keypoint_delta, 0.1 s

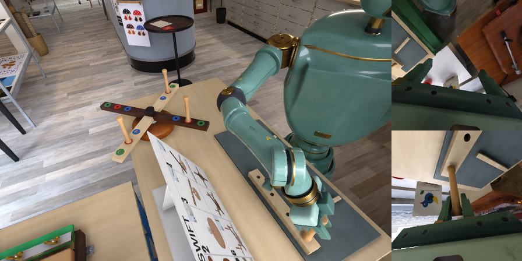R 275 512 193, 54 80 -28, 47 -1 88, 20. L 659 347 217, 0 100 0, 90 0 -45, 110. Base. Camera 625, -4 69 73, 100 5 0

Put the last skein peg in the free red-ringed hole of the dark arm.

R500485500509499517490499481 L500500500 B500500500
